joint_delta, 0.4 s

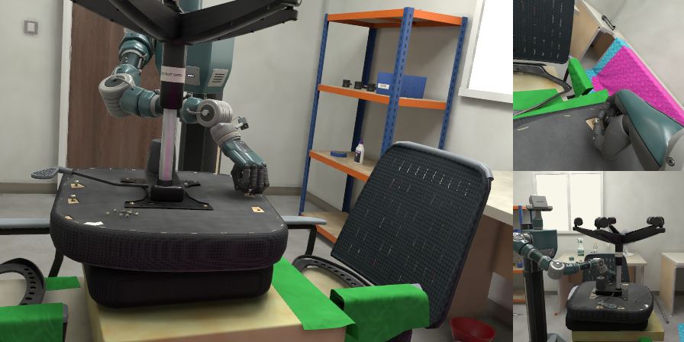R joints 58 -20 -87 68 51 -49 8, 375 408 817, 2 8 -100, 17 98 9, 1, tips 17 34 106, 19 56 108, 6 45 76, -10 41 68, -21 40 61. Torso joints 672. Camera 1526 889 1144, -91 -37 -21, -40 91 11

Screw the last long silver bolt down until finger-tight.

R500499499500499500501502t492499500i508501500m500500499r500500500l501500499
